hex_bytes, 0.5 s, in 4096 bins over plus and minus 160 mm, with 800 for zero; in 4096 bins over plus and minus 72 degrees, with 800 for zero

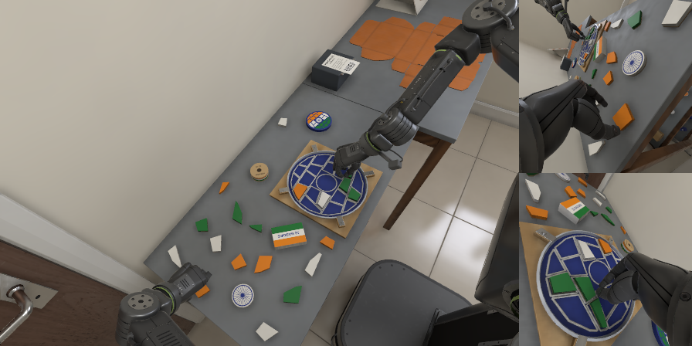R 175 715 454, 0 100 0, -100 0 -1, 0, tips 13 33 104, 14 45 105, 5 37 60, -8 34 54, -18 33 48. L -220 715 161, -19 96 22, -74 1 -67, 26, tips 13 -13 105, 12 -66 106, 6 -37 62, -8 -34 55, -18 -32 50. Base. Camera 757, -8 83 55, 100 9 0

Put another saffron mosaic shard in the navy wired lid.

7E07D3855800800800FFF800800800800800800800800800800800800800800800800800800800800800ACC800800800800800800800800800800800800800800800800800800
